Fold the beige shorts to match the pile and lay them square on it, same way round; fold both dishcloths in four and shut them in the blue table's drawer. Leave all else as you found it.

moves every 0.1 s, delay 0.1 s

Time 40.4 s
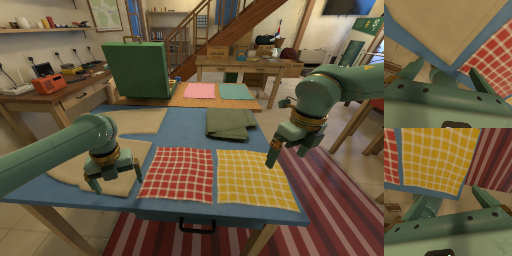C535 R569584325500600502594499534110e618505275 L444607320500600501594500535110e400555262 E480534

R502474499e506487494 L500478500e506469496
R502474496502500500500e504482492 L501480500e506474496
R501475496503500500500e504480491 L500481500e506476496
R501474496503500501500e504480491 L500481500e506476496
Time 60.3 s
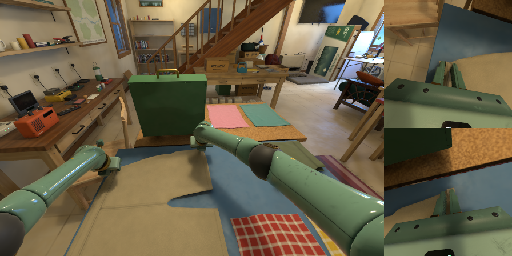C534 R512641404496586551600500507009e548578322 L409640368495586551600501509015e415577276 E480534

hold
R508510512499502499500
R508510512
hold
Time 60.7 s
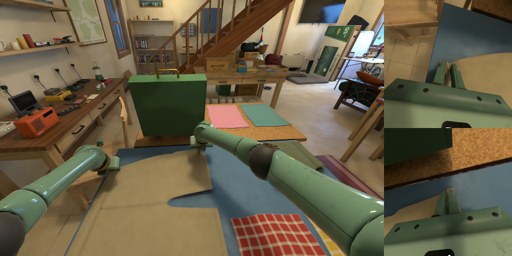C534 R512641404496586551600500507006e548578322 L409640368495586550600500509015e415577276 E480534

R508510512499503499490 L487511509499498501492
L487511509499498501492
L486511508498497501495
L486511508498497501495
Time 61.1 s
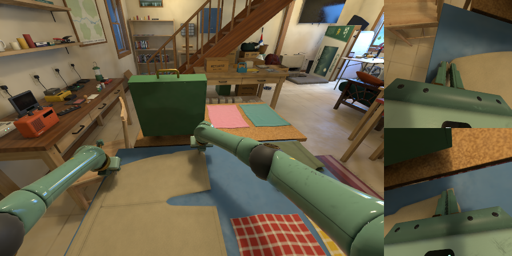C534 R512641404496586551600501507003e548578322 L410640368495586551600500509010e415577276 E480534

L486511509498498501495
hold
hold
hold
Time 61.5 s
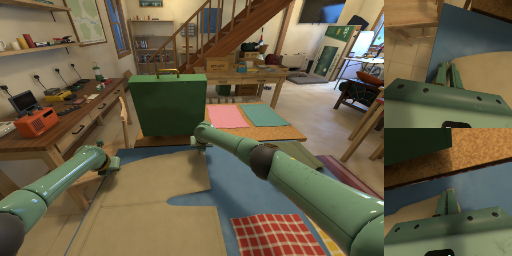C534 R512641404496586551600501507003e548578322 L410640368495586551600501509010e415577276 E480534

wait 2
R507503511499502498500 L487507508499498500500
R505495509500501499500 L488502508
R502484507501501499500 L490495507500498501500
R500476503502500500500e543487505 L492489505502499501500
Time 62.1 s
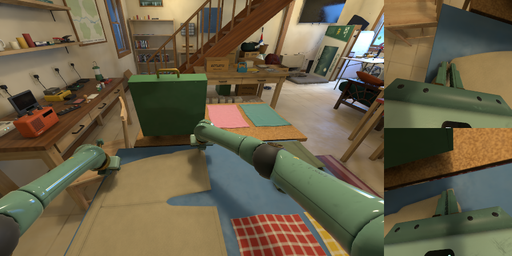C534 R512636403496586552600500507003e553577322 L411638368495586551600500508009e412576274 E480534

R498472500503499500500 L493487503502499500500
R498473498502499500500 L496486502502500500500
R500473499502500500500 L498486502502500500500e463488481
R500473497502501500500 L499485501503500500500
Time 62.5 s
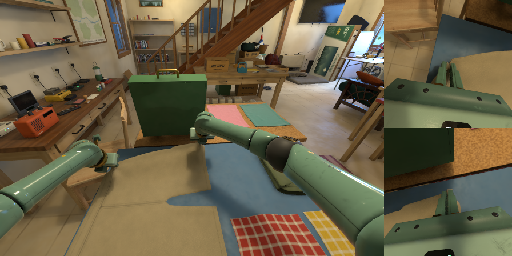C534 R512623401495583555600500508003e562573324 L410630366495583555600500508009e403574270 E480534

R500474494503501500500 L499486498502500500500
R501474492503500500500 L498486497502500500500
R501475490502500500500 L498486496503500500500
R501476488502500500500 L498486495503500500500
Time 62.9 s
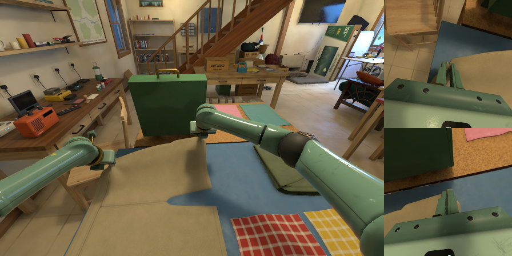C534 R512610396495581559600500508003e569569324 L411622363495581559600500508009e396572266 E480534

R502476487502500500500 L498487493502500500500
R502476486502500500500 L499487492502500500500
R501478485503500500500e528484496 L499487492502500501500
R501479484503500500500 L498488491502500501500
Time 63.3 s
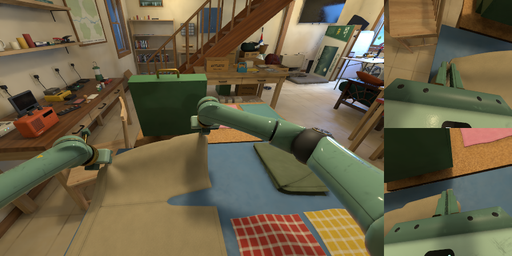C534 R513599388495578563600500508003e576566323 L411616359495578562600500508009e390570261 E480534

R502480483502500500500 L499489490502500500500
R502481481502501500500 L499490490502500500500
R502482480502501500500 L499490489503500500500
R502483480502500500500 L499490488503500500500
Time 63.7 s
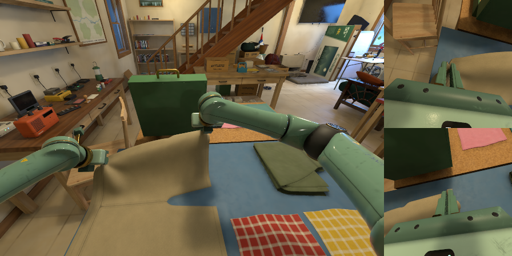C534 R513590379495575566600501508003e581562322 L412610353495575566600500508009e384569255 E480534

R502484479502500500500 L499492487502500500500
R502485477502500499500 L499493487502499500500
R502487477503500499500 L499493487502499500500
R503488477503501500500 L499493487502500501500
